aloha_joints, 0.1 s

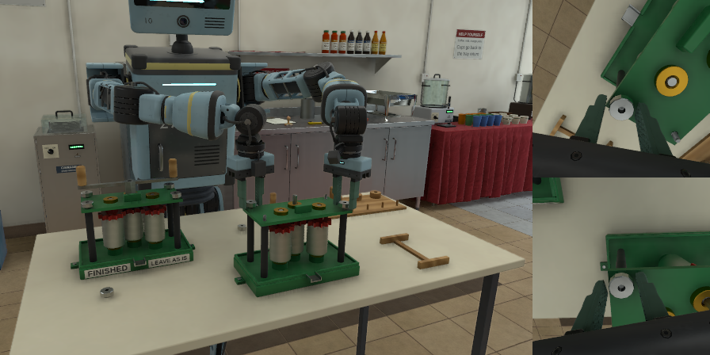R joints 98 -4 -95 56 92 -85 -132, 520 48 194, 0 0 -100, -20 98 0, 37. L joints 110 23 -124 52 -63 74 133, 610 269 195, 0 0 -100, -94 -35 0, 37. Torso joints 512. Base. Camera 1470 -322 540, -88 38 -27, 39 92 1
[1.912, 0.396, -2.169, 0.909, -1.099, 1.283, 2.322, 0.34, 1.706, -0.065, -1.657, 0.971, 1.610, -1.490, -2.305, 0.34, 0.512, 0.000, 0.000, 0.000]

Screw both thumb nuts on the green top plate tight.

[1.910, 0.395, -2.168, 0.905, -1.099, 1.285, 2.318, 0.34, 1.705, -0.065, -1.657, 0.970, 1.609, -1.490, -2.303, 0.34, 0.512, 0.000, 0.000, 0.000]
